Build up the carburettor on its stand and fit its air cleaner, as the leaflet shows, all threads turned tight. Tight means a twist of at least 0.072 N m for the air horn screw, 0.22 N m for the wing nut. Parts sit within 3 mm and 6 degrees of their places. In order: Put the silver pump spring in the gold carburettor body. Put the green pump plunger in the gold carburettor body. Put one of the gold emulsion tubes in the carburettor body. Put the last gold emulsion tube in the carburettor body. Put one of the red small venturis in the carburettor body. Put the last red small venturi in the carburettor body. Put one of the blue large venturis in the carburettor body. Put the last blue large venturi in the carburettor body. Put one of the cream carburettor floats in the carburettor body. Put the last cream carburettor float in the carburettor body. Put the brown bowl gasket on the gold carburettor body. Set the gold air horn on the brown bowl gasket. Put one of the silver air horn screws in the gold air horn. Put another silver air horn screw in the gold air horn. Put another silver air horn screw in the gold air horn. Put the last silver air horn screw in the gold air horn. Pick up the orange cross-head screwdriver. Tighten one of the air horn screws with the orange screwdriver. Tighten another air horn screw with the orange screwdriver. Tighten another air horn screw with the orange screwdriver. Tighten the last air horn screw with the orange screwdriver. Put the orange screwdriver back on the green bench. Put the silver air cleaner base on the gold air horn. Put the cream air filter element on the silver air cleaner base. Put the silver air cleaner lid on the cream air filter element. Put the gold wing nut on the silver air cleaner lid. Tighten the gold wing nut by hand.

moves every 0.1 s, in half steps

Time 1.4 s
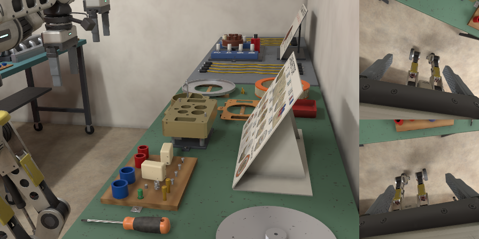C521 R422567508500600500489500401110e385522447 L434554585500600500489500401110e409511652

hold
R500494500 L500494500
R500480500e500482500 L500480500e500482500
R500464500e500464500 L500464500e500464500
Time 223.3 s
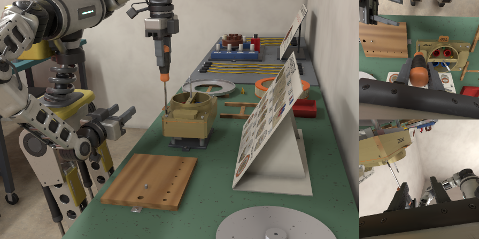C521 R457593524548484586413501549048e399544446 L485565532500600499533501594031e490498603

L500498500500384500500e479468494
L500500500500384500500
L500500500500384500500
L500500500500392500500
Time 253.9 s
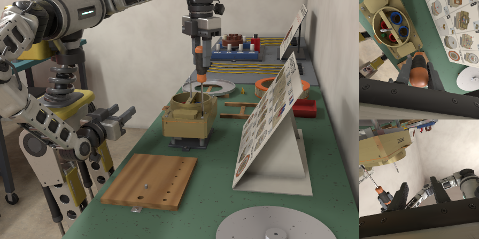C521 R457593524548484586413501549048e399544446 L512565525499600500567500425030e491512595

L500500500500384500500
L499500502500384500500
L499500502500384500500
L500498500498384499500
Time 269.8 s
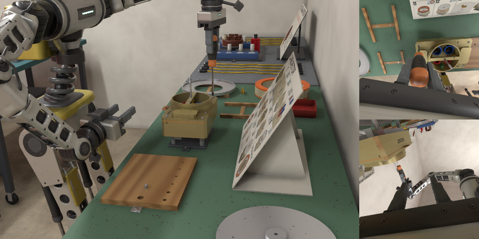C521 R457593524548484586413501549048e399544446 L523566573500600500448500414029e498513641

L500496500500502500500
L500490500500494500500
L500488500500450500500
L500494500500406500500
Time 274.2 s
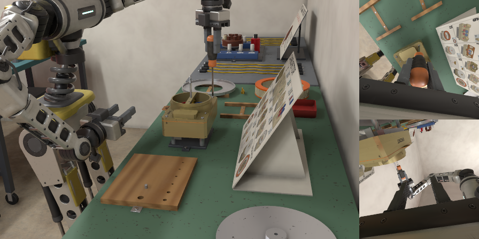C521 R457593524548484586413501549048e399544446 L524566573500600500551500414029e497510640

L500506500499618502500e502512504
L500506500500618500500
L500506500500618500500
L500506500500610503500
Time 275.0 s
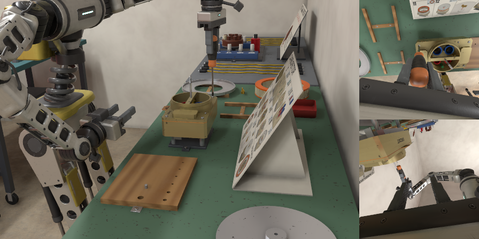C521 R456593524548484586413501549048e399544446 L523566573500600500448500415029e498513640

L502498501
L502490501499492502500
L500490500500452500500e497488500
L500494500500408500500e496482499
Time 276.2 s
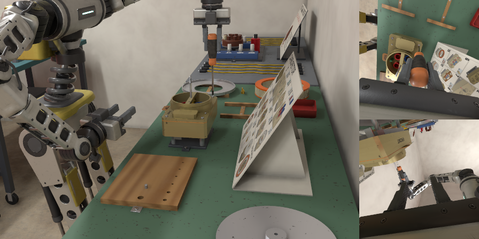C521 R457593524548484586413501549048e399544446 L523565573500600500600500491029e496507640

L500500500500384500500
L500498500500384500500
L500500500500384500500
L500500500500384500500e492478494
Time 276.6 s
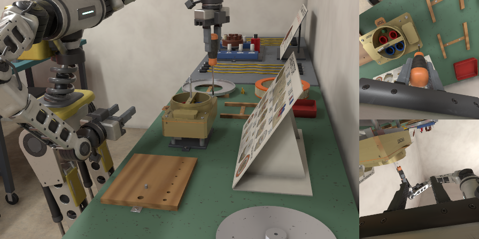C521 R457593524548484586413501549048e399544446 L523565573500600500570500572029e495503639

L500500500500384500500
L498498499501384498500
L498500499500384500500
L500500500500384500500
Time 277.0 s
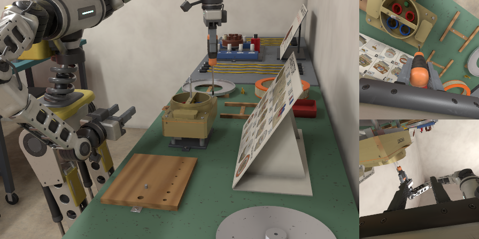C521 R457593524548484586413501549048e399544446 L523565573500600500489500599029e493498637

L499500502500384500500e489474488
L500498500500384500500
L500498500500384500500
L500500500501392498500
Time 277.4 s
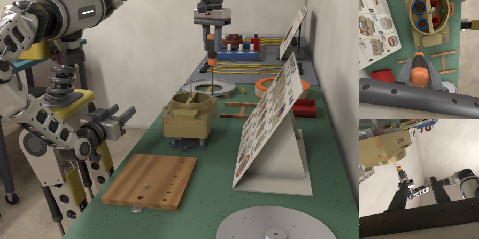C521 R457593524548484586413501549048e399544446 L523565573500600500416500554029e491493635

L500508500501434498500
L500514500500486500500
L500510500499546502500
L502506501500592500500
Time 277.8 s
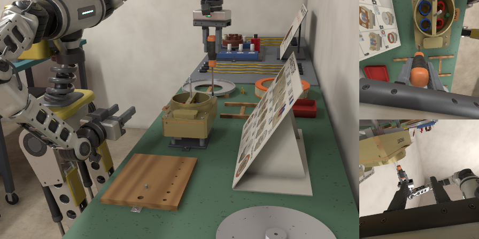C521 R457593524548484586413501549048e399544446 L523566573500600500419500559029e491493635

L500506500500612500500
L502506501502618501500e508520509
L502506501500620500500
L500506503500618500500
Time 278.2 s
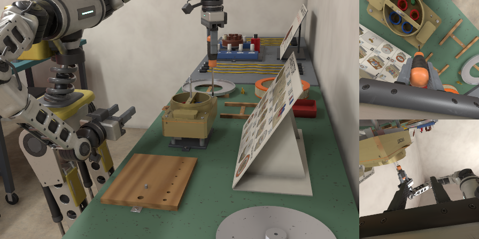C521 R456593524548484586413501549048e399544446 L523566573500600500494500600029e493498637

L500506503500618500500
L502506501500618500500
L500506500500618500500e506518508
L500506500500618500500
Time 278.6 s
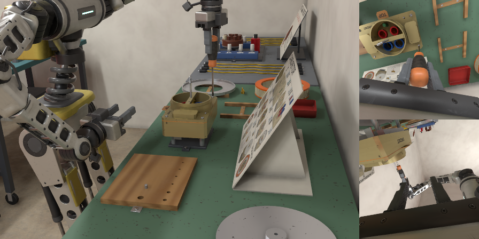C521 R456593524548484586413501549048e399544446 L523566573501600500574499568029e494502639

L502506501500618500500
L502506501500620500500
L502506501500620500500
L500506500500618500500e506514499
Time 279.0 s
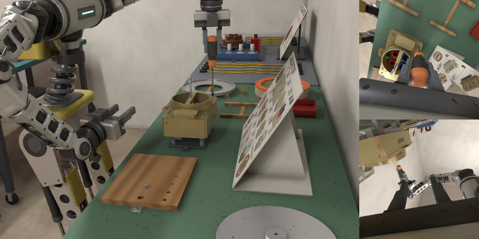C521 R457593524548484586413501549048e399544446 L523566573501600500599499485029e496506640

L500506500502618501500
L500506500502618501500
L502506501499618502500
L502506501499618502500e505516504
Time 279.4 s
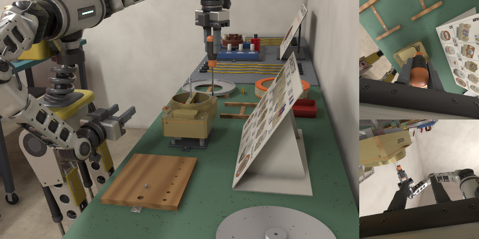C521 R457593524548484586413501549048e399544446 L523566573500600500551500414029e497510640

L500506500502618501500
L500506500502618501500
L500506500502618501500
L502506501499610502500e503510500
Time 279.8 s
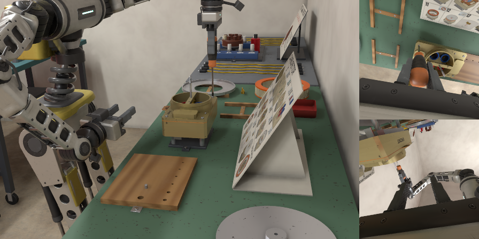C521 R457593524548484586413501549048e399544446 L523566573500600500466500406029e498512640

L502506501500570500500
L500506500500526500500
hold
hold
L500498500
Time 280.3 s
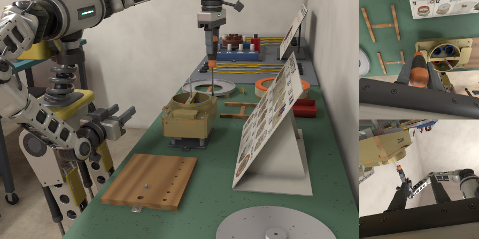C521 R456593524548484586413501549048e399544446 L523566573500600500448500415029e498513640

L500492500500494500500
L500490500500452500500
L500494500500406500500
L500498500500388500500
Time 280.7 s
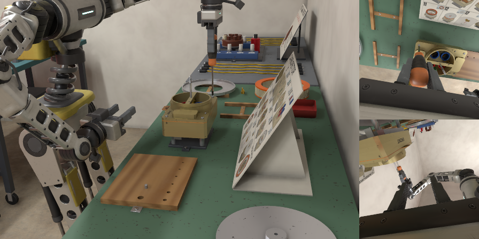C521 R457593524548484586413501549048e399544446 L523565573500600500482500402029e497511640

L502500501500384500500e496484499
L500500503498384499500
L499500502498384499500
L500498500500384500500
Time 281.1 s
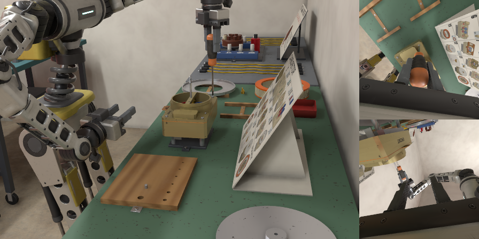C521 R457593524548484586413501549048e399544446 L523565573500600500565500424029e496509641

L500500500500384500500e495482496
L500500500500384500500
L500498500500384500500
L500500500500384500500
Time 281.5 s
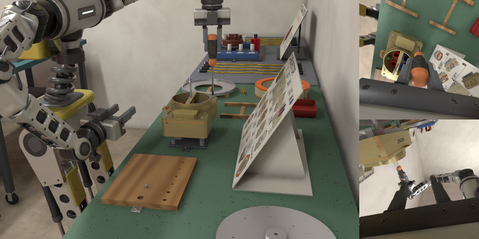C521 R457593524548484586413501549048e399544446 L523565573500600500600500502029e496505640

L500500500498384499500e491476495
L498500499500384500500
L498498499500384500500
L500498500501384498500
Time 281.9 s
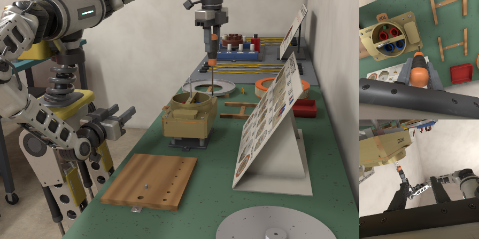C521 R457593524548484586413501549048e399544446 L523565573500600500561500579029e494501639

L499500502501384498500
L500500500500384500500
L500500500500384500500e490478490
L500500500500384500500
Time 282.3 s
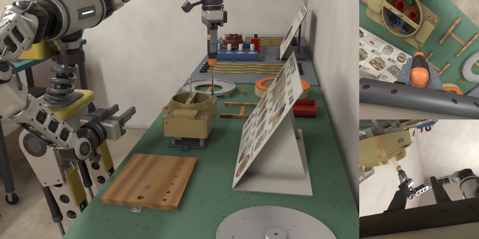C521 R457593524548484586413501549048e399544446 L523565573500600501477499597029e492497637

L498498499498384499500
L500498500500384500500
L500500500500392500500e487476484
L501508498500434500500
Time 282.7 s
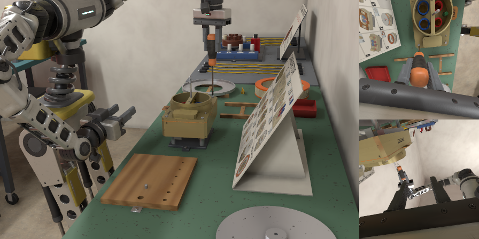C521 R457593524548484586413501549048e399544446 L523565573500600500411500546029e490492634

L500514500500486500500
L499512502500546500500
L499506502500594500500
L500506503502614501500
